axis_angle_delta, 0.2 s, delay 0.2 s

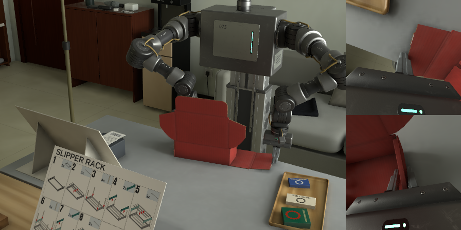R 466 -102 789, 45 8 -89, 17 -99 0, 20. L 380 293 777, 0 -4 -100, 16 -99 4, 0. Base. Camera 2062 702 1684, -81 -43 -39, -47 88 1

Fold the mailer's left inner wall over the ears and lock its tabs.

right position: 0.6 0.1 -1.2; rotation: 0.16 -0.97 -0.17 3.3
left position: 0.5 -0.7 0.5; rotation: -0.88 -0.48 0.00 6.5; gripper: 0.0
base: 0.0 0.0 0.0
